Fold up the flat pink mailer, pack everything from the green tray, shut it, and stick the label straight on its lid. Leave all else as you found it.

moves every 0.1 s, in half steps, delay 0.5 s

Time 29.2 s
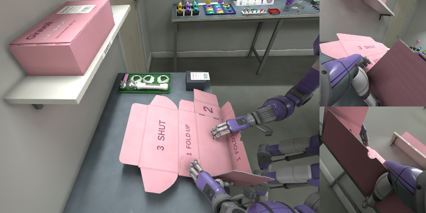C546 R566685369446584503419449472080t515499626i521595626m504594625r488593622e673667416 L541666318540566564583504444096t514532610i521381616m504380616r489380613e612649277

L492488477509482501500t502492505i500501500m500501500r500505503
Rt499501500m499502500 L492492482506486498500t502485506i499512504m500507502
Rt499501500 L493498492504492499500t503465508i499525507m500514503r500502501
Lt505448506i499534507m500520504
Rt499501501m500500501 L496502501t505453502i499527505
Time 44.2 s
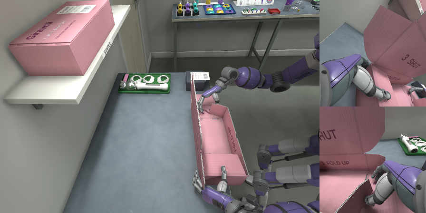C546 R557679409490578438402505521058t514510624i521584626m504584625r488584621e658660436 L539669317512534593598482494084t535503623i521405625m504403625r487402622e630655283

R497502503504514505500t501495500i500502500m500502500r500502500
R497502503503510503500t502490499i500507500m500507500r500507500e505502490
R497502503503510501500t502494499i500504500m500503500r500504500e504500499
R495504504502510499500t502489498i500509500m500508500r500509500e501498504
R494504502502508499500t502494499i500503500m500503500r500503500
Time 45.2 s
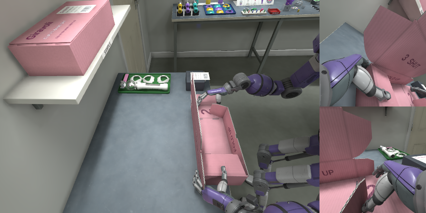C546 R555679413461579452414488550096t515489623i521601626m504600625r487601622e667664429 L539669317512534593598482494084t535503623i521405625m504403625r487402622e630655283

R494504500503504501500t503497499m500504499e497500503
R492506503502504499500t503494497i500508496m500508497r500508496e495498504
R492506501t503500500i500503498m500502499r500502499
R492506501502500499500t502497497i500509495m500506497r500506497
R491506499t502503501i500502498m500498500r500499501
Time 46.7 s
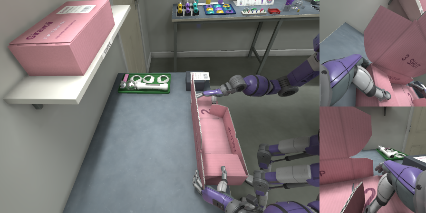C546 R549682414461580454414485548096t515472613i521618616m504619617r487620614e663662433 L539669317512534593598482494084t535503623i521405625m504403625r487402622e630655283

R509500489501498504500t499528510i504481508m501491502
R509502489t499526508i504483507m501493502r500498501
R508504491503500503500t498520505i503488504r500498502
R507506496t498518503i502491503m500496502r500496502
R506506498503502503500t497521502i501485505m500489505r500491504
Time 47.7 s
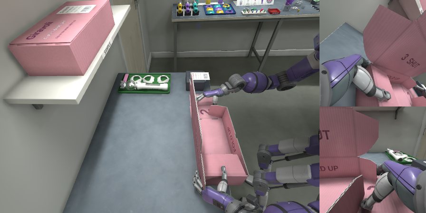C546 R552680411464579451409480536082t520503625i520596625m504604622r487610620e665660440 L539669317512534593598482494085t535504623i521405625m504403625r487402622e630655283

R505502496501498504500t498488500i501506499m500503500r500497500
R507502496501496504500t498485499i501507499m500504500r500503500
R508504493501492504500t498480498i500510499m500508500r500509500
R508506491501490504500t497484498i500506499m500504500r500505500
R506506492501488504500t496484498i500504500
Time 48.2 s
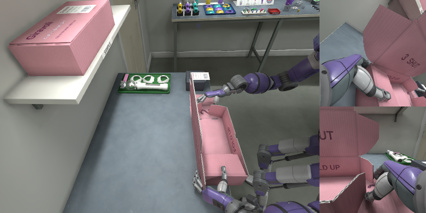C546 R553680411461578451409477535052t517518626i520584627m504588625r487590622e667661440 L539669317512534593598482494085t535504623i521405625m504403625r487402622e630655283

R505508490501486504500t496491498m500497500r500497500
R506508487501480504500t497502500i501495501m500498500r500494500
R506508487500476500500t498513499i501489501m500495500
R502502489500476487500t499524498i500482501m500493500
R496496489500480475500t500528495i500481500m500491500
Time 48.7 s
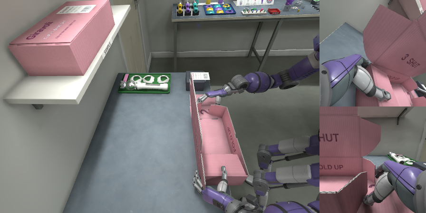C546 R555680410462577449408473528073t518508625i520596625m504595625r487596622e668659443 L539669317512534593598482494085t535504623i521405625m504403625r487402622e630655283

R490484482495486466500t502525494i500480498m500487499r500498500
R491480473491492461500t502511496r500497500
R492482465489498468500t501496500i500496498m500496499
R491486456488502479500t499485504i500503500m500498500r500492500
R495494453489504491500t499474505i501512501m500504501r500495500e482506483
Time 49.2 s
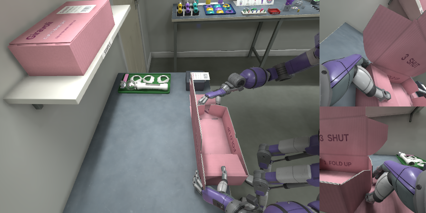C546 R556680407477579443403480511042t515527624i520582627m504587625r487590622e662652454 L539669317512534593598482494085t535504623i521405625m504403625r487402622e630655283

R498498458491506499500t499482503i501506501m500498501r500491500
R499500466t500480502i501511501m500504501r501500500
R498502475496500501500t501489500i501504500m500499500r500498500
R498502482t502485500i500510500m500506500r500505500
R499502484496500501500t502491499i500505500m500501500r500501500
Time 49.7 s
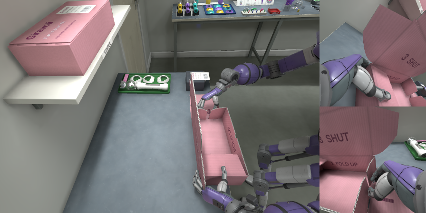C546 R555676398497576435401504510034t515527623i520573625m504578625r487583622e651650452 L539669317512534593598482494085t535504623i521405625m504403625r487402622e630655283

R499502484496500501500t502488499i500510500m500507500r500507500
R499502484i500508500
R497502486t502488499i500513499m500510500r500510500
R499502490t501492499m500506500r500506500
R499502492500498500500t501489499i501514498m500509500r500509500
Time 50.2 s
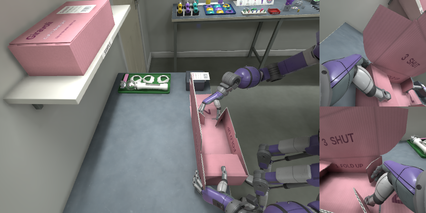C546 R555676391495573432401504511063t514506624i521585625m504582625r487583622e650652449 L539669317512534593598482494085t535504623i521405625m504403625r487402622e630655283

R499502490t501493499i501509498m500505500r500505500
R499500490t501490498i501512497m500509500r500509500
R499502490t501494499i500507499m500505500r500505500
R499502490t501491497i500509497m500509500r500509500
R499502492t501490496i500509496m500508499r500508499
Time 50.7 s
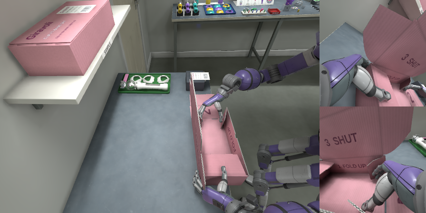C546 R555676388496573431401503510087t515493623i521598625m504592626r487593622e650653447 L539669317512534593598482494085t535504623i521405625m504403625r487402622e630655283

R500502494t501491496i500507497m500507499
Ri500504498 Lt480502501i500495500m500496500r500497500
Ri500499500
Rt500497499i500497501
Rt500498500i500496502 Lt484502501i500498500
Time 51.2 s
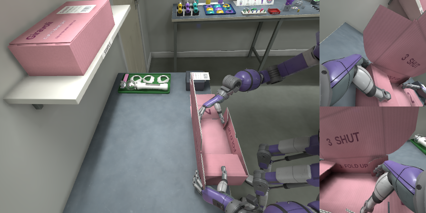C546 R554676386496573431401503509096t516484622i521611622m504604626r487605622e649653446 L539669317512534593598482494085t535504623i521405625m504403625r487402622e630655283

Rt500499500i500496502 Lt481501501i500499500r500499500
Rt500501500i500495502 Lt478501501
Rt500501500i501495502 Lt475500501
Rt500502501i501496502 Lt473499501
R497500499498500501500t500499499i500503499m500504498r500503498 Lt470496500
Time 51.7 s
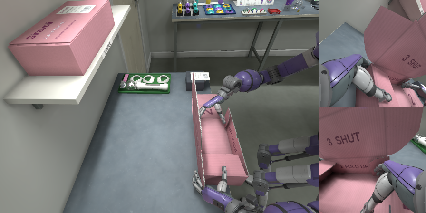C546 R554676386496573431401503510096t515481621i521611621m504608625r487608621e649653445 L539669317512534593598482494093t535507623i521400625m504400625r487399622e630655283

R496502493t500498498 Lt468495500
R502498506499496503500i499505498m500505498 Lt467495500
R521490548499490504500m500504498 Lt468495500
R533484590500488506500i500501499 Lt468494499
R529482610502488506500m500500499 Lt467493499
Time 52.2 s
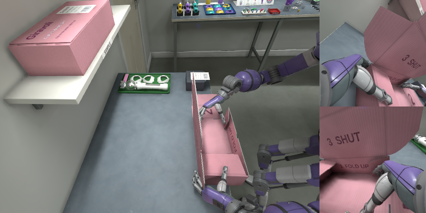C546 R555676386496572431401503510096t515483621i522606624m504608625r487609621e649653445 L539668317512534593598482494096t533511623i521399625m504400625r487399622e630655283

R527482611505490509500t499500501i500499500m500497502r500499501 Lt467492499
R532488605515492518500t499506502i500494502m500497501 Lt468493499
R542496600523494530500t500517504i500487504m500494501r500497502 Lt467492498
R552502598531496540500t500502501i500499501m500497501r500498501
R558506596534498545500t500502501i500501500m500497502r500497501 Lt466492498
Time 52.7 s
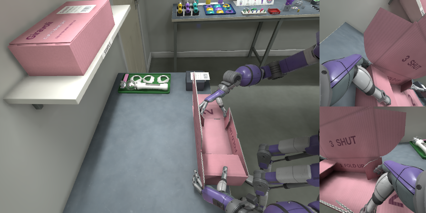C546 R560674401498572431400499502096t516484620i521610622m504613622r487611619e656649456 L539668318512534593598481494095t529510624i521399625m504400625r487399622e630655283

R557506593537498547500t500490498m500503500 Lt467492498
R545506578533498540500t500499501i500501500m500501500 Lt467492498
R524504545518498523500t500510502i500494502m500497500
Rt500526504i500486504m500491502
Rt500498499i501500500m500497501r500499500
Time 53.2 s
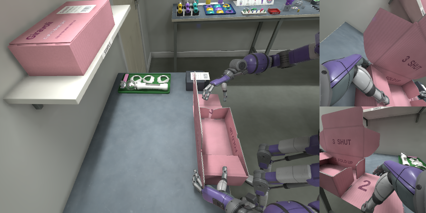C546 R571673428478582448404471495096t515490623i521605624m504607624r487608621e678641468 L539668318512534593598480494095t527509624i521399625m504400625r487399622e630655283

Rt500490498i500506498m500501500
Rm500504500
hold
R497500497t500499500
Lt467491498
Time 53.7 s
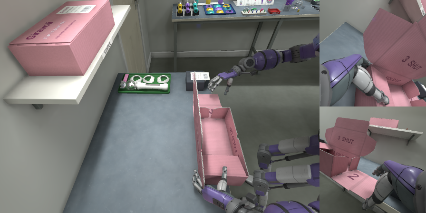C546 R577673439463584460412455488081t515503626i521597627m504602625r487607621e689637470 L539668318512534593598480494095t527509624i521399625m504400625r487399622e630655283

R497502497
hold
hold
L504522501
L503518503
L504516505
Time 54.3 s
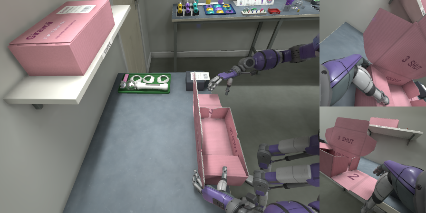C546 R577673439463584460411455488096t515488623i521606624m504606625r487606621e688637470 L539668318512534593598480494095t527509624i521399625m504400625r487399622e630655283

L504514505
L504516505t469491498
Lt470491497
Lt470490497
Lt470490497
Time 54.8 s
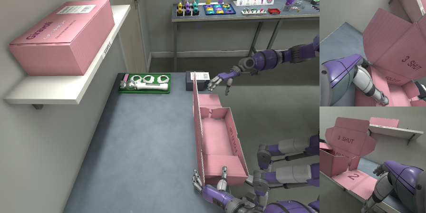C546 R577674439463584460411455488096t515488623i521606624m504606625r487606621e688637469 L539667318512534593598480494095t524509624i521399625m504400625r487399622e630655283

Lt470490497
Lt471490497
Lt472490497
L503518503
L504516505
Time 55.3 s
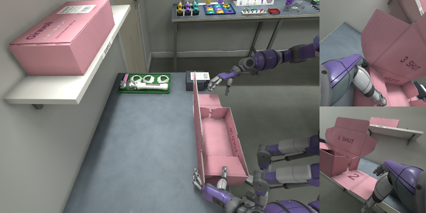C546 R577674439463584460411455488096t515488623i521606624m504606625r487606621e688637470 L539667319513534593598481494094t520508624i521399625m504400625r487399622e630655283

L504516505
Lt474491497
hold
Lt476491498
Li501501500
Lt477491498
Lt478491498
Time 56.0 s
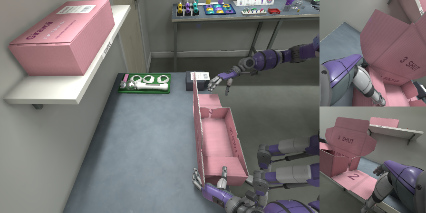C546 R577674439463584460411455488096t515488623i521606624m504606625r487606621e688637470 L539666319513534593598481494094t517508624i521399625m504400625r487399622e630655283

Lt478491498
hold
Lt479492498
hold
Lt479492499
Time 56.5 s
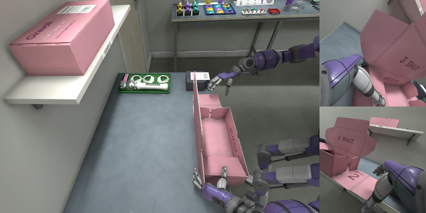C546 R577674439463584460411455488096t515488623i521606624m504606625r487606621e688637470 L539666319513534593598481494093t518508624i521400625m504400625r487399622e630655283

L503516503
Lt480493499
R499500503 Li501499500
hold
R512512511503498508500t500501500i500501500r500498500
R534530524509496520500t500510502i500496501m500497500e546524467 Li500500501
R550544540515496531500t500501500i500499500m500498500e562556426
R562556551517494538500t500501500i500496501m500496500r500498500e557586383 Li500501501
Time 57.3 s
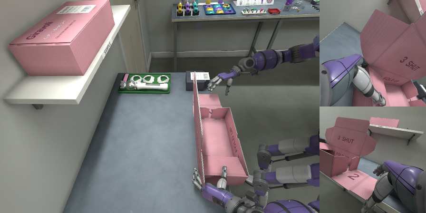C546 R577673439463584460411455488096t515488623i521606624m504606625r487606621e688637470 L539666319513534593598481494093t519508624i521399625m504400625r487399622e630655283

R571566558517494543500t500502501i500496501m500499500e537584373
R563578548515494539500m500499500 Li500502501
R541586526512496530500t500502501i500498501m500499500
R510578499508498516500t500499500i500501500m500498500r500499500
R484558478 Li501502500
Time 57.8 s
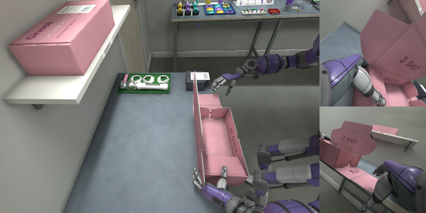C546 R586681447448578465422440480096t515492624i521604624m504604625r488604621e699647456 L539666319513534593598481494094t519508624i521398625m504400625r487399622e630655283

R466534467t500498499 Lt480492499
R454514465r500499500
R459478474501498497500t500502500i500498500m500499500
R475438488501496497500t500501500i500499500r500498500e513486527
R486410496501492496500i500499500m500499500
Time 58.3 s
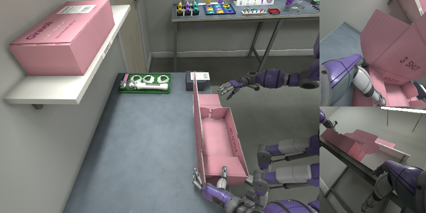C546 R593699452433567470438426473092t515494625i521601626m504601625r488602621e695659438 L539666319513534593598481494094t519508624i521399626m504400625r487399622e630655283

R489404493502486495500t500501500 Li500499500
R483404489502480495500t500503501i500499500m500499500
R480408479502476495500t500501500i500501500r500498500
R476412472504474494500t500503500i500499500
R471418464504472494500t500511501i500495501m500497500
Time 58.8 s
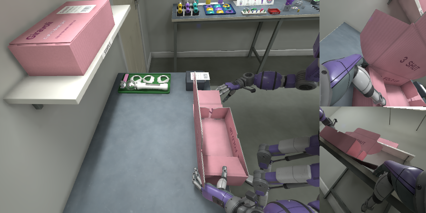C546 R585691446435569469437428470090t515494624i521600626m504600625r488600621e694658441 L539666319513534593598481494093t519508624i521400625m504400625r487399622e630655283

R467422452506468494500t500520501i500489501m500494500
R463434447506466494500t501531499i500483501m500489500r500498500
R458438438506464494500t500517499i500491500m500493500e412476534
R457446435506464494500t499486499i500506498m500501500r500495500
R455454429508462493500t499475499i500512498m500508500r500499500
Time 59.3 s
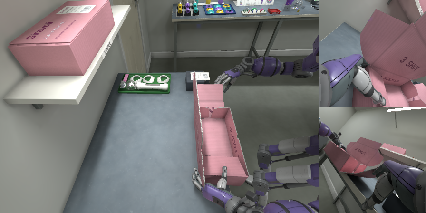C546 R580667440446574459442432455084t515499625i521597626m504598625r488598621e689650457 L539666319513534593598481494094t519508624i521399625m504400625r487399622e630655283

R451464424509460495500t500482499i500506499m500503500r500494501
R451476426507462496500t500496499m500498500
R459486429505466496500t500498500i501502500m500499500r500499500 Lt481492499i501501500
R467498433506468498500t500498500i501504499r500502500
R473510433506468498500i501505499
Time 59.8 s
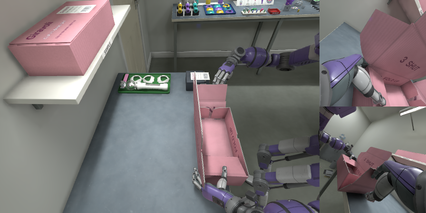C546 R571652423466579449456439434068t515508625i521590626m504593625r488594621e666644464 L539666319513534593598481494094t519508624i521399625m504400625r487399622e630655283

R479524438504472499500
R482540441500474500500t500501500i500503500
R486546454500484500500t500501500m500499500 Li500499500
R489544468505496496500i500502500
R489538480511506494500i500498500r500499500
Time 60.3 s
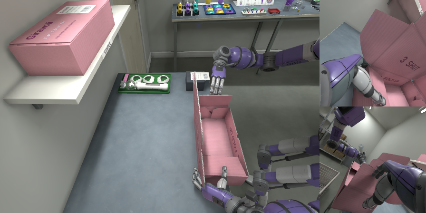C546 R562649405486583446478444420077t515500624i522592625m504593625r488593622e641640457 L539666319513534593598481494093t519508624i521400625m504400625r487399622e630655283

R487536487513512494500i500499500r500500499
R488538489523510494500t500501500i500499500r500497500
R492536494536506494500t500511501i499494501m500496500r500495500
R495530498540504495500t501521500i499488501m500493500e483476512
R497526499536504494500t502532497i499482500m500489499r500496500e483476512
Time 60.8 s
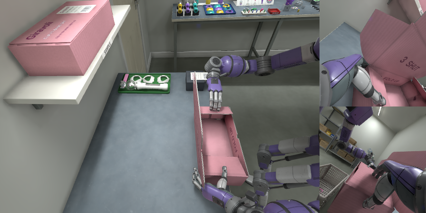C546 R559659395493585448486447416078t515501624i521594625m504593625r488593622e633641449 L539666319513534593598481494093t519507624i521398625m504400625r487399622e630655283

R498520501528502495500t501518498i500490500m500494500 Li501501500
R497518499522502497500t500514497i500489498m500490499r500496500 Li501501501
R499520496520502497500t500513497i500488498m500489499r500491500
R499520496518504496500t500514497i500488498r500489500 Li500501501
R499518496516504497500t501516497i500489499m500491499r500489500
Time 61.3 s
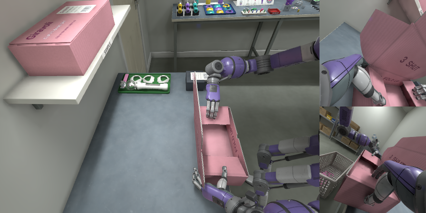C546 R557668394496596474478473406056t515515625i521585626m504588625r488588622e631638451 L539666319513534593598481494093t519507624i521399625m504400625r487399622e630655283

R499516498514504497500t502517497m500493500r500492500 Lt481493500i500503501
R499516498514504497500t502518496i500493499m500495500r500495499
R501516497511502496500t502514497m500496500
R503516497508494497500t502518495i500494499m500496499r500497499
R504516499501486497500t502512498i500498500m500498500r500498500 Lt480489500
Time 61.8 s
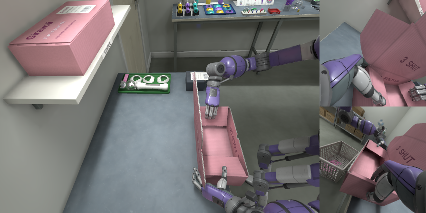C546 R557672396498600492475492404036t515523623i521572624m504576624r488577622e628635451 L539666319513534593598481494094t519508624i521398625m504400625r487399622e630655283

R504514501497482499500t503519494i500495499m500496499r500498500 Li500503500
R506514500497482499500i500494499r500498500 Lt479488500
R507516502497482499500t504522493i500489498m500492499r500497500 Lt479488500i501503499
R508518504497482499500t504521493i500487497
R508518506496484499500t504522492i500485496m500491498r500497500 Lt479488500
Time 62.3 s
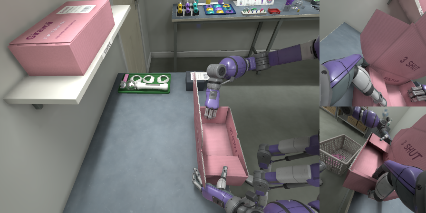C546 R558674397500600501477501403022t514530622i521566624m504569624r488571621e626634450 L539666319513534593598481494096t520511624i521398626m504400625r487399622e630655283

R508518506493490498500t504524491i500483495m501491497r500497500 Li500499500
R508518506490496497500t503525490r500497499
R508518506490498497500t503526489r500496499 Li500499501
R508518506489500498500 Lt477487500i500498501
R508518506487500498500
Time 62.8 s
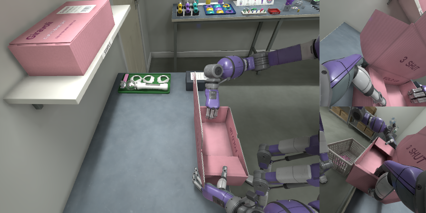C546 R558675398498600498491498400019t515533622i521567624m504568624r488568621e625633450 L539666319513534593598481494093t519509624i521402625m504400625r487399622e630655283

R508518506487498498500
R508516506486498496500 Lt477486500
R508516506484498497500t503522491i499481494m500489497 Lt477485500
R508514504485498499500 Lt476485500i501503500
R507514502489498499500 Lt475484499i501504500
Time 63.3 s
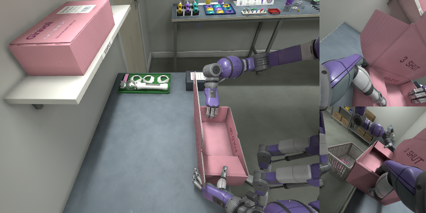C546 R558675399497599488492488401017t515536621i521568625m504568625r487568621e627635450 L539666319513534593598481494096t520510624i521397625m504400625r487399622e630655283

R506514498493498498500t503518492r501495499 Lt475484499
Lt474484499
Lt474485498
hold
Lt474485498
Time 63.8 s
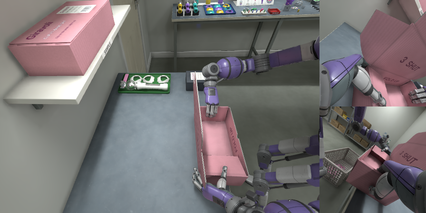C546 R558675400497597477493477403011t515540620i520566625m503566625r487567621e629637450 L539666319512534593598481494094t519509624i521400625m504400625r487399622e630655283

R505512496 Li501499501
hold
Rt504517494r500496499 Lt474486498
hold
Lt474486498
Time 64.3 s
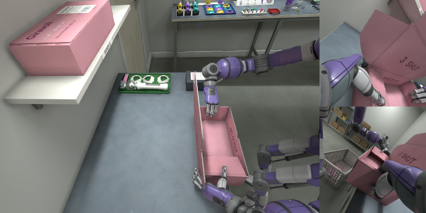C546 R558675400497597476493476403010t515540620i520564624m503565624r488566621e629637450 L539666319512534593598480494091t518507625i521401625m504400625r487399622e630655283

Lt474486498i501503501
hold
Li501504500
hold
hold
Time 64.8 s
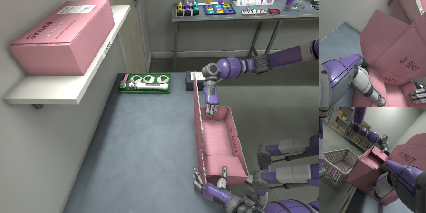C546 R558675400497597476493476403007t515541620i520563624m504564624r488564621e629637450 L539666319512534593598480494094t517507624i521397625m504400625r487399622e630655283

Rt503519492i501484495m501492497r500497499
hold
Rm501493498r500498500 Li501499500
Rt504518492
R504516494 Lt474487498
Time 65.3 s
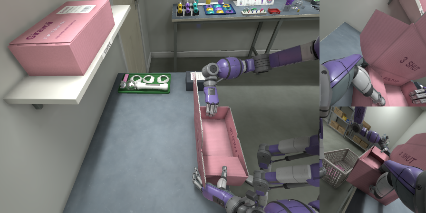C546 R558675400497597476493476403005t515542620i520562624m504562624r488563620e629637450 L539666319512534593598480494092t517507624i521401625m504400625r487399622e630655283

R504524494504500499500 Li500499501
R507534496506500498500
R507542496508498497500t503520491r500497500
R505550496507498496500
R503548497507498496500 Li501504501
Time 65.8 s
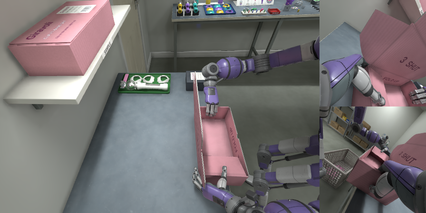C546 R558675400497597476493476403003t515542620i521560624m505561624r488563621e629637450 L539666319512534593598480494092t517507624i521400625m504400625r487399622e630655283

R504544499
R504536499t504519491r500496499
R504532499501500497500 Li501504500
Li501504500
Li501505500
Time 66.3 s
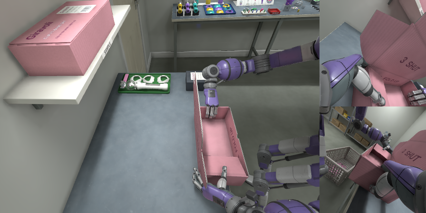C546 R559680400498598481493481402003t515543620i522561624m505561624r488562621e628637449 L539666319512534593598480494094t517507624i521397625m504400625r487399622e630655283

Li501502499
Li501499498
R504530499 L501516504501500504500t474490497i502495498m500497500r500497500
R504528499 L499512503502496495500i501493498
R504526501 L498508501504494488500t475494496i501493499m500496500r500496500
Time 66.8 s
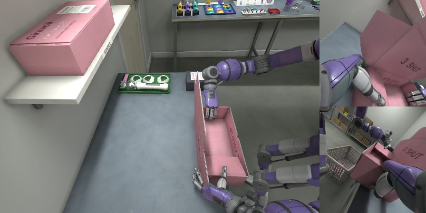C546 R559680400498598482493482402003t515543619i522561624m505561624r487562621e628637449 L539666319512534593598480494092t517508624i521401626m504400625r487399622e630655283

R504524501 L497504499507492485500t478497496i500494498m501496500r500496500
R503522503 L497502497507492485500t483496497i500498500m501498500r500499500
R503520503 L497498497507492483500t487502496i499498498m500495498r500496498
R503518503 L496494495507492483500t492502497i499501500m500498499r500498499
R504516505 L496492495508492480500t497509496i499497498m500494497r500494497
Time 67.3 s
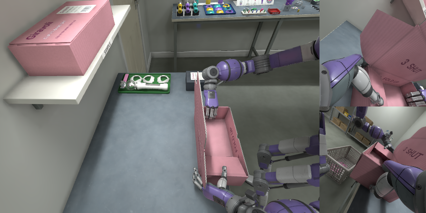C546 R559680400498598482493482402003t515543619i522561624m505562624r487562621e628637449 L539665320512532594596474496095t510506624i522395624m503397625r487395622e630654282

L499492471504498486500t499504499i500498499m500499500r500499500
L501494423495508498500t502508498i500493497m500497499r500497498
L506494386487516511500t507504500i500497498m500501500r500501500
R503516503 L511494382476520523500t508504500
L516492404468520530500t509498502i500501500m500504502r500504502
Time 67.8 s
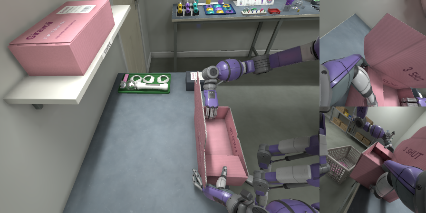C546 R559680400498598482493482402003t515543619i522561624m505562624r487562621e628637449 L538664319510524597590457502096t498509621i521395624m504391624r487390620e630653280

L519492432461518534500t509497503
L524490447458518538500t507495503i500501500m500503502r500503502
L530488458457518542500t505497502i501500500m499500500r500504501
L536486464457522548500t503489503i500505501m500503500r500506501
L545486470458530557500t501497501i500499499m500504500r500503500
